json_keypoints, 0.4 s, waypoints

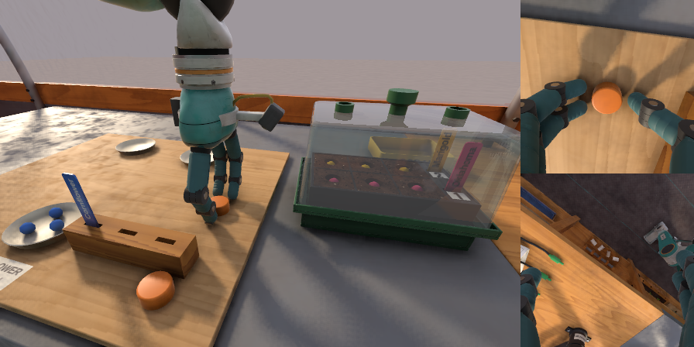R 166 -523 224, 0 0 -100, -71 70 0, 126, tips 0 -75 146, 12 74 147, -12 74 147. L 421 164 26, 0 0 -100, -99 -11 0, 39, tips 0 29 145, 12 -28 146, -12 -27 146. Base. Head 18 29. Camera 191 28 208, 83 27 -48, 31 -95 0
{"right": {"points": [166.2, -522.7, 343.6, 218.3, -573.9, 223.6, 114.3, -471.3, 223.6], "thumb": [0.0, -74.9, 145.6], "index": [11.5, 73.7, 146.7], "middle": [-11.5, 73.7, 146.7]}, "left": {"points": [421.5, 164.4, 145.7, 391.5, 161.1, 25.8, 450.5, 167.6, 25.5], "thumb": [0.0, 28.9, 145.1], "index": [11.5, -27.7, 146.3], "middle": [-11.5, -27.4, 146.3]}, "base": [0.0, 0.0, 0.000], "head": [0.318, 0.498]}

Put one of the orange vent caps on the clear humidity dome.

{"right": {"points": [166.2, -522.9, 343.3, 218.4, -574.1, 223.3, 114.3, -471.5, 223.3], "index": [11.5, 73.6, 146.8], "middle": [-11.5, 73.6, 146.8]}, "left": {"points": [421.2, 164.4, 145.8, 401.9, 162.2, 25.8, 439.6, 166.4, 25.7], "thumb": [0.0, 17.7, 145.1], "index": [11.5, -15.8, 146.4], "middle": [-11.5, -16.1, 146.3]}, "base": [0.0, -0.1, 0.000], "head": [0.316, 0.497]}
